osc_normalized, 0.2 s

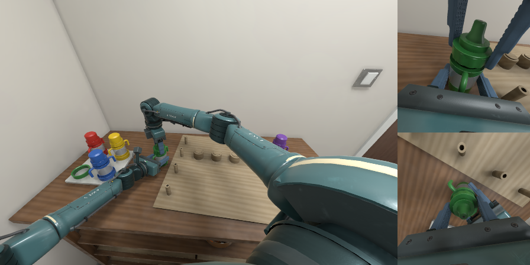R 610 -173 924, 1 0 -100, -100 2 -1, 57. L 611 -173 863, 49 -81 -31, -86 -52 -1, 57. Base. Head -35 34. Camera 102 -50 1338, 68 -47 -56, -57 -82 0

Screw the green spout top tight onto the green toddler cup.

[-0.004, 0.005, -0.001, -0.001, -0.001, -0.632, 0.13, 0.000, 0.000, 0.000, 0.000, 0.000, 0.000, 0.14, 0.000, 0.000, 0.000, 0.000, 0.000]
